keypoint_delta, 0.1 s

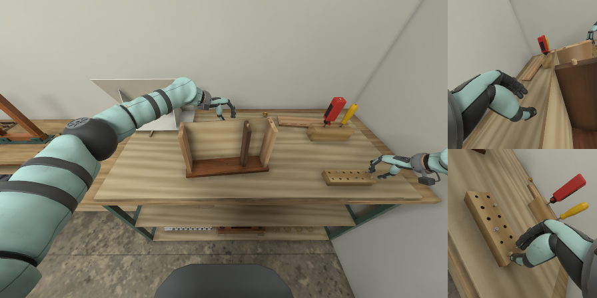R 586 498 342, 0 100 -1, -35 1 94, 17, tips 13 25 105, 18 53 106, 4 54 106. L 22 370 519, 42 90 -12, -69 23 -69, 30, tips 13 -18 104, 18 -60 106, 4 -60 106. Base. Head 0 42. Camera 580, 0 73 69, 100 0 0

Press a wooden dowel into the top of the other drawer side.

R500517497502501498499500507t500500500i500500500m500500500 L500500500504499503498501497t499500501i500500500m500500500 B500500500
